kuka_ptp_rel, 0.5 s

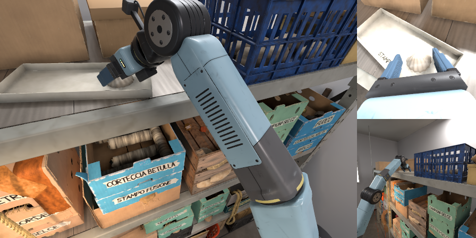R joints -44 21 31 34 -5 76 172, 482 625 1617, 19 77 -61, 97 -25 0, 80. Camera 143 339 1836, 71 25 -66, 37 -93 4

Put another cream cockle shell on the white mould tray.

PTP_REL {A1 5.45, A2 -6.38, A3 0.06, A4 7.04, A5 3.99, A6 -3.67, A7 -0.11}
GRIP(80.2)
